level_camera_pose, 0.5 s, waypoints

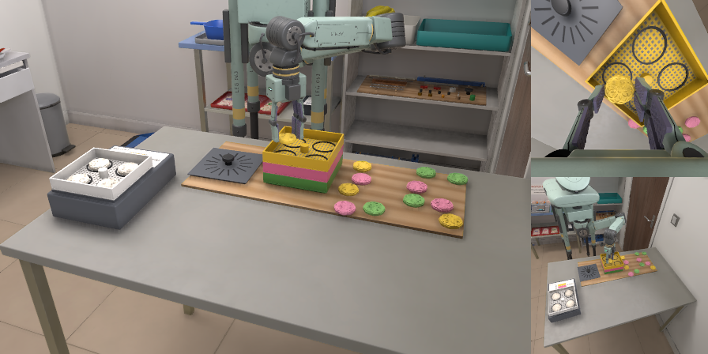R 43 511 1141, 1 100 -1, 91 -1 41, 49. Base. Camera 656, -1 49 87, 100 2 0
R511628535501600499591499541049 B500500500

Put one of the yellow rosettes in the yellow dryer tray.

R509630536500600500592500540047
